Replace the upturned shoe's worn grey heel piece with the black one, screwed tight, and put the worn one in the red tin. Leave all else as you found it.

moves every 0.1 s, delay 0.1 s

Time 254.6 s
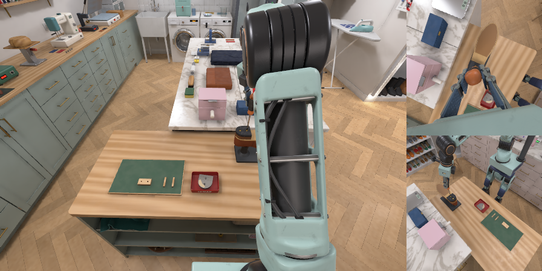C543 R552604411523596515552501415032e526518315

R501504503501559502500
R501504502501560502500
R501504502501558502500
R501504501500550501500
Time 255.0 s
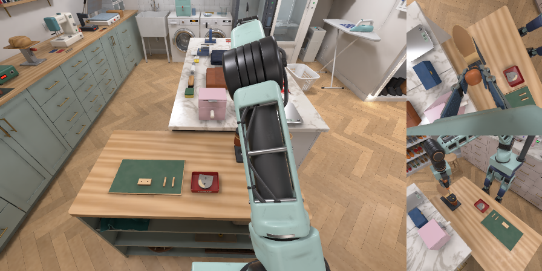C543 R552604412522597494466501406032e524533329

R501504501500539501500
R501504500500523500500
hold
hold
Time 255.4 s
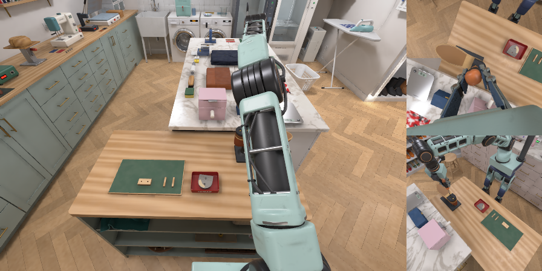C543 R553604412512598484420500440032e530543337

R500497500
R500491500500499499500
R500491500500492499500
R498495499500482499500
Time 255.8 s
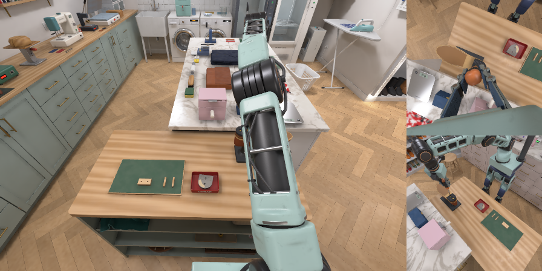C543 R553602412513598483420501440032e530543337

R498499499500468499500
R498500499500455498500
R498499497500448497500
R499499497499445497500
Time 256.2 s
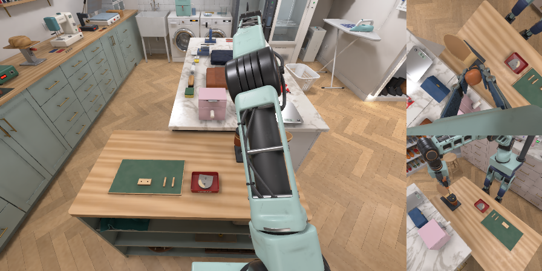C543 R552601412521597491455502411032e525534331

R500499497499445498500
R500500498499446498500
R501500497500445498500
R501500497500446498500
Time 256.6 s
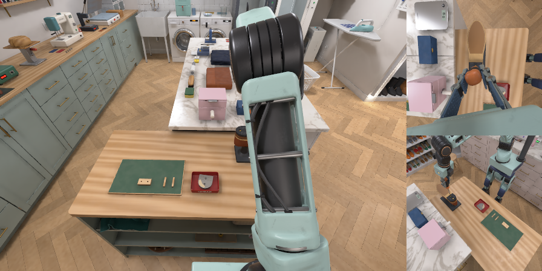C543 R552601410524596511537501407032e524520317

R502500498499446497500
R502500499499447497500
R502500499499447498500
R503500499499449498500
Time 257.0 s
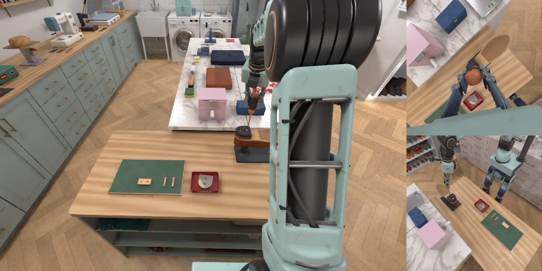C543 R552602410512596526593498463032e534511307

R503500500499449498500
R502500501499448498500
R502500501500447498500
R502501501500445497500
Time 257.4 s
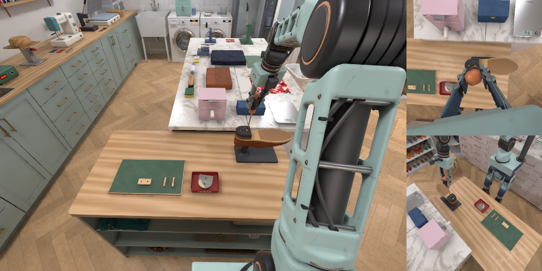C543 R553601409493596527592496538032e545512307

R502501501500446497500
R501501503500446498500
R501500503500444498500
R501501503500445497500
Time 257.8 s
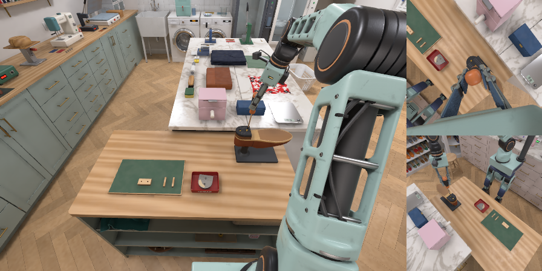C543 R554601410478597514534494594032e556519314

R499501503500446497500
R498500502500446498500
R499501502500458498500
R499500501500470498500
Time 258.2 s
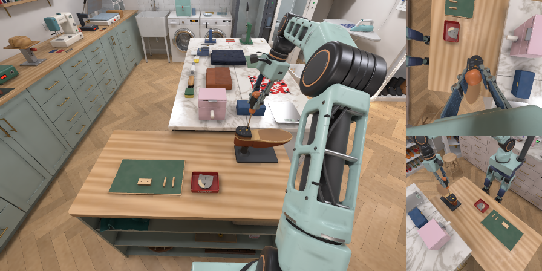C543 R554602411478597495454494589032e560533327

R499499500500485499500
R500500500500495500500
R500500500
hold
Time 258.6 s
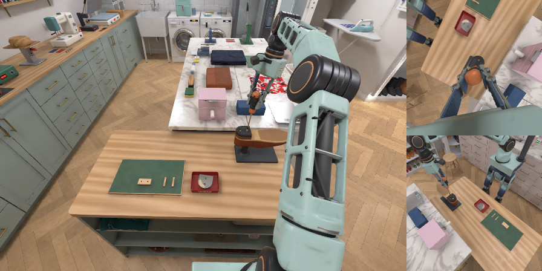C543 R554602412481598489431495572032e558539332

R499500500
R500505500
R500509500
R500507500
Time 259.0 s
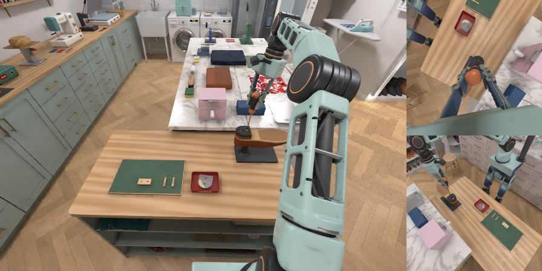C543 R554603412481598489431495572032e558539332

R500504500500502500500
R500504501500510501500
R501504500500521501500
R500504499500537502500
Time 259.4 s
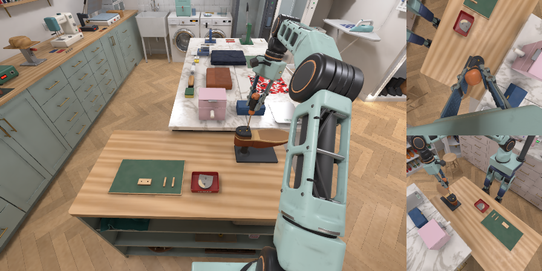C543 R554603412480598491436494577032e559538331

R500504499500550502500e497467473
R499504499500558503500e490465470
R499504499500560502500
R498505499500559502500
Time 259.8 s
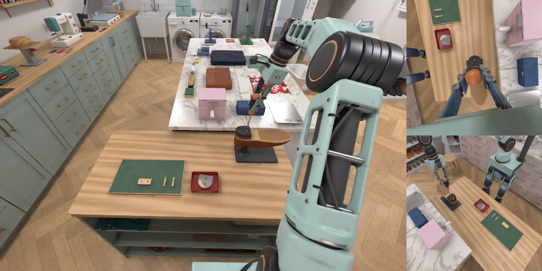C543 R554603411476597507500493600032e558525320

R499505500500560503500
R499505500499559503500
R499505500499559503500
R498505500499557503500
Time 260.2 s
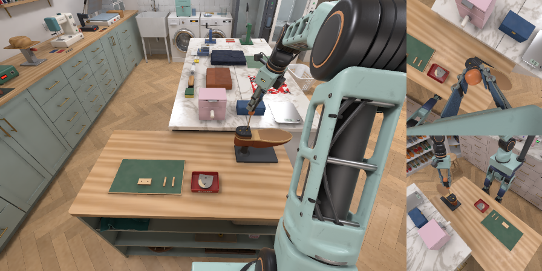C543 R553603411487596525577494563032e549513309

R498505500499557503500
R498505500499556504500
R498505500500556504500
R498505501500557503500
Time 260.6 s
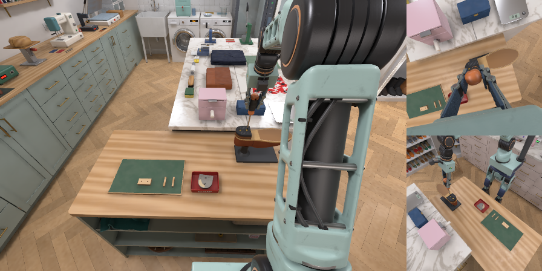C543 R552604410507596528599497484032e536511307

R498505502500557503500
R499505502500559504500
R500505502501558504500
R501504502501560503500
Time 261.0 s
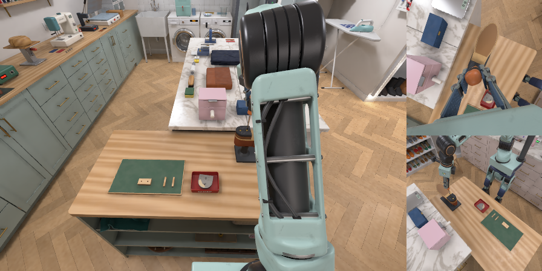C543 R552604411522596515552501415032e525518315

R501504503500559502500
R501504502500559502500
R502504501501558502500
R502504500501550501500
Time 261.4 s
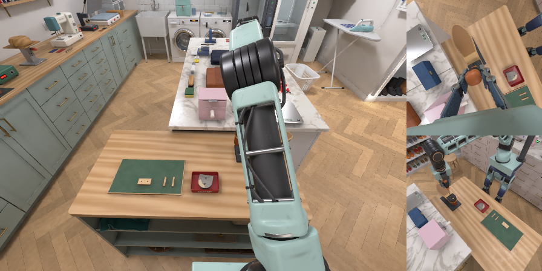C543 R552604412521597493466501406032e523533329

R501504501500539500500
R501504500499522500500
hold
R500504499500502499500
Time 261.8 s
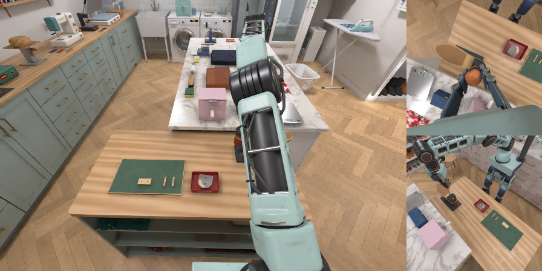C543 R553604412512598484421500439032e529544337

R500504500
hold
R501503500499500500500
R501497500
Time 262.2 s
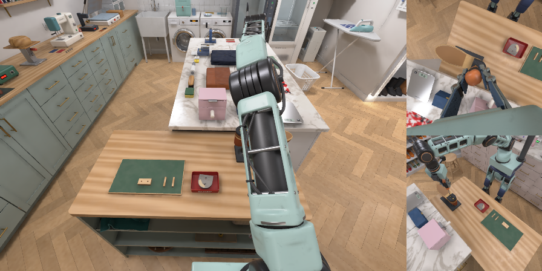C543 R553604412513598484420501441032e529543337

R501491500499499500500
R500491499500492499500
R499496499500482499500
R498499499500467498500
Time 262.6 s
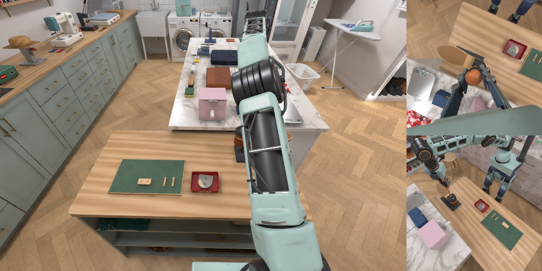C543 R553601412514598484423500437032e529543337

R499500499500454498500
R498499498500448497500
R499499497500447497500
R499500497499445497500
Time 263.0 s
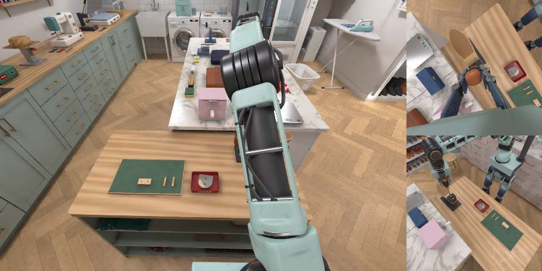C543 R552601411523597496474502403032e522531327

R500500497499445498500
R501499497499444498500
R502499498499445498500
R502500498500446498500
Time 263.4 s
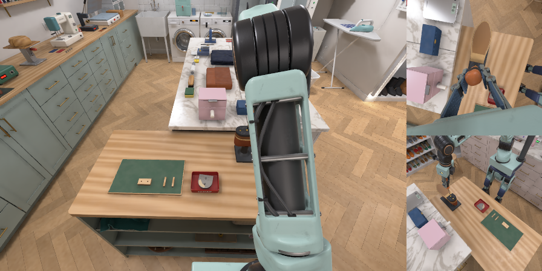C543 R552602410522596515554501416032e525517314

R502500498500447498500
R502500499499447497500
R502500500499449497500
R502501500499449498500
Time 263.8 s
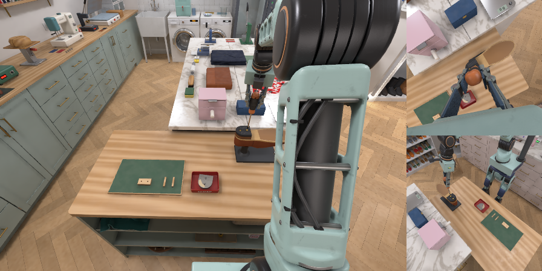C543 R553602410507596528598498482032e536511306

R503500500499449498500
R503500501500448498500
R502501502500446498500
R501501502500445497500
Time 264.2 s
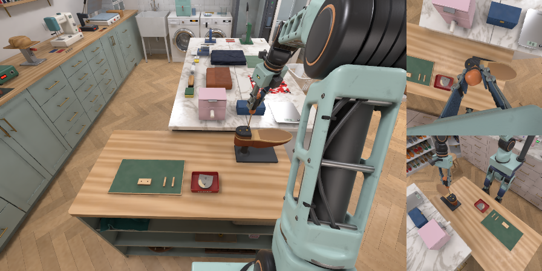C543 R554602410489596525583495556032e547513308

R501501502500444497500
R501500502500444497500e516526527
R501500503500445498500
R499501503500445498500
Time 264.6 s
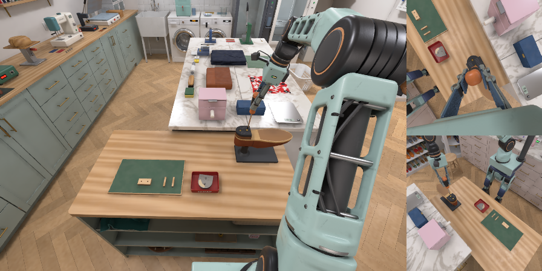C543 R554602410477597510514493599032e557522318

R499501502500448497500
R499500502500458498500
R498500501500470499500
R499501500500484499500
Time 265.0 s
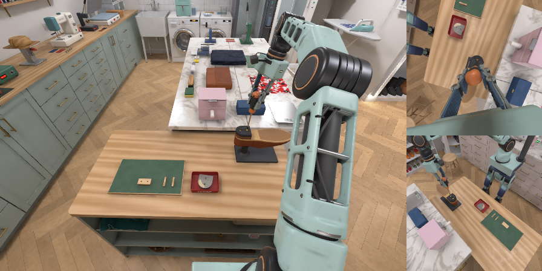C543 R554602411479597492442494581032e558536330

R499500500
hold
hold
R501505500
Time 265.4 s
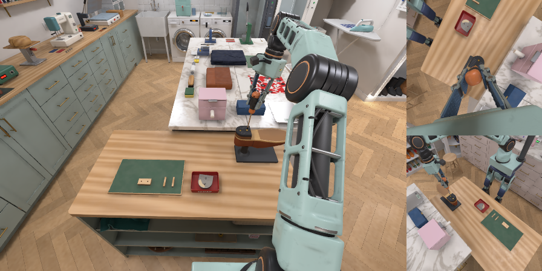C543 R554602412481598489431495572032e557539332

R501509500
R500507500
R500504500500502500500
R500504501500510500500
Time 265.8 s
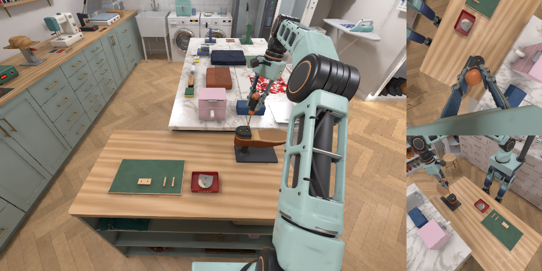C543 R554604412481598490431494572032e558538332

R500504500500521501500
R500504500500537502500
R499504499500551502500
R499504499501557502500
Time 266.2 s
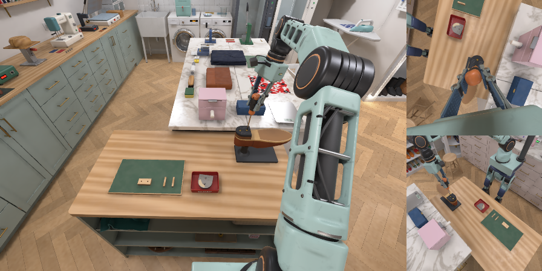C543 R554604411477597496457494590032e559532327

R498504499500560502500
R499504500500559503500
R498505500500560503500
R498505500500559503500
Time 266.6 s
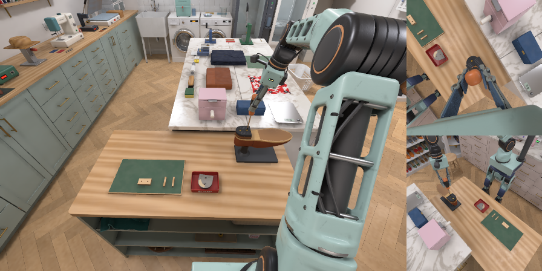C543 R553604411480596517542493591032e554518314

R498505500499558503500
R498505501499557503500
R498505501499555503500
R498505501500554503500e468502505
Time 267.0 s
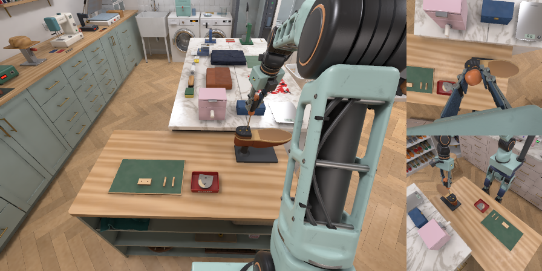C543 R553604410497596529597495525032e542511307

R499505501500556504500
R499505501500557504500
R498505502500558503500
R499505502500559503500
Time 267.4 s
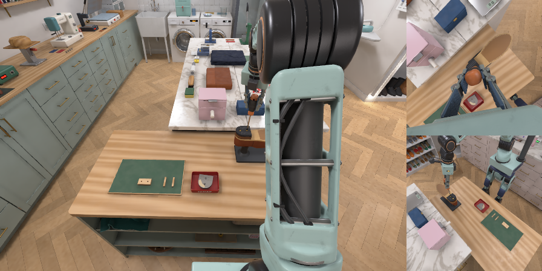C543 R552604410516596523583500445032e529514310

R499505502500559503500
R500505502501558503500
R501504502501559502500
R501504502500560502500
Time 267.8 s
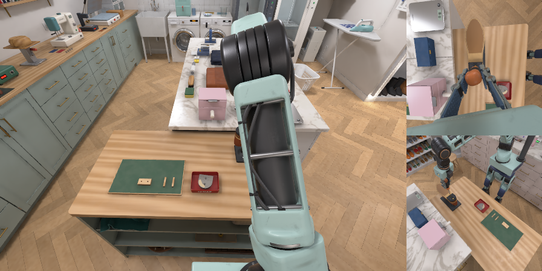C543 R552604411523597504511502401032e521525322

R501504502500557502500
R501504501500550501500
R501504500500539500500
R500504500500522500500
